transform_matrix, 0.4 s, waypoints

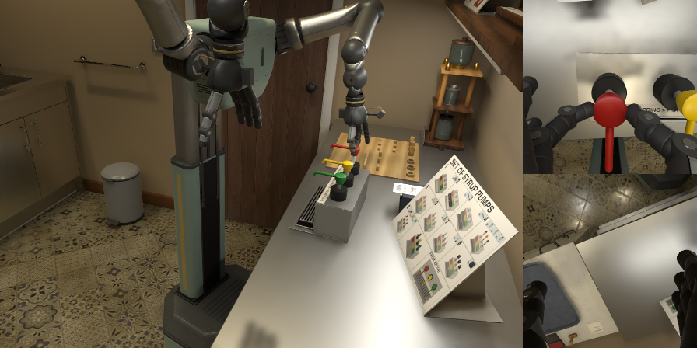R 449 -500 1320, 0 0 -100, 0 100 0, 126, tips 0 -75 145, 23 74 147, 0 74 147, -23 74 147. L 482 136 1083, 13 3 -99, 16 -99 -1, 28, tips 0 24 144, 23 -78 145, 0 -22 146, -23 -79 144. Base. Camera 974 -1141 1626, -51 74 -44, 82 58 3
right matrix: -1.000 0.000 -0.002 0.449 0.000 1.000 0.002 -0.500 0.002 0.002 -1.000 1.320; gripper: 0.126; thumb: 0.000 -0.075 0.145; index: 0.023 0.074 0.147; middle: 0.000 0.074 0.147; ring: -0.023 0.074 0.147
left matrix: 0.979 0.156 0.130 0.482 0.154 -0.988 0.026 0.136 0.132 -0.006 -0.991 1.083; gripper: 0.028; thumb: 0.000 0.024 0.144; index: 0.023 -0.078 0.145; middle: 0.000 -0.022 0.146; ring: -0.023 -0.079 0.144
base: 0.000 0.000 0.000

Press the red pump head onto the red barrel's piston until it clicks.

right matrix: -1.000 0.001 -0.001 0.449 0.001 1.000 0.001 -0.501 0.001 0.001 -1.000 1.320
left matrix: 0.979 0.156 0.130 0.482 0.153 -0.988 0.026 0.136 0.132 -0.006 -0.991 1.073; gripper: 0.014; thumb: 0.000 0.004 0.136; middle: 0.000 0.007 0.133
base: 0.000 0.000 0.001
